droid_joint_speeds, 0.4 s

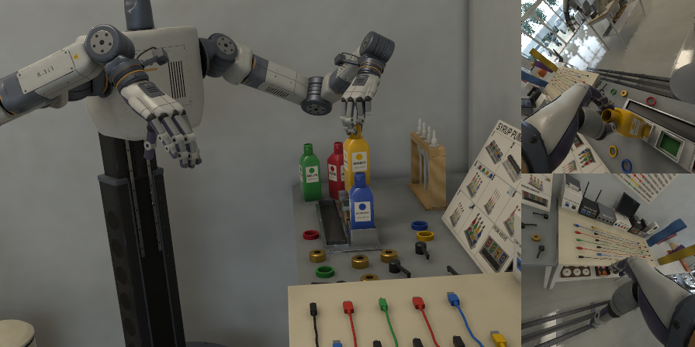R joints 73 62 -57 111 68 -80 35, 561 -279 352, 0 0 -100, 98 17 0, 96, tips 15 -12 123, 21 106 124, 4 106 125, -13 107 122, -28 104 102. L joints 32 56 -10 100 97 -97 -51, 476 330 278, 1 -4 -100, -20 98 -4, 21, tips 14 -28 125, 23 -63 125, 6 -64 125, -10 -43 56, -22 -42 51. Torso joints 736. Base. Camera 1461 -847 587, -73 63 -26, 67 74 -9

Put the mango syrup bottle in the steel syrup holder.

[0.00, 0.00, 0.00, 0.00, 0.00, 0.00, 0.00, 0.00, 0.000, 0.000, 0.000, 0.000, 0.000, 0.000, 0.000, 0.000, 0.000, 0.000, 0.000, 0.000, 0.000, 0.000, 0.000, -0.06, -0.08, -0.10, -0.16, -0.02, -0.05, -0.42, 0.94, 0.000, 0.000, 0.000, 0.000, 0.000, 0.000, 0.000, 0.000, 0.000, 0.000, 0.000, 0.000, 0.000, 0.000, 0.000, 0.000, 0.000, 0.000, 0.000]
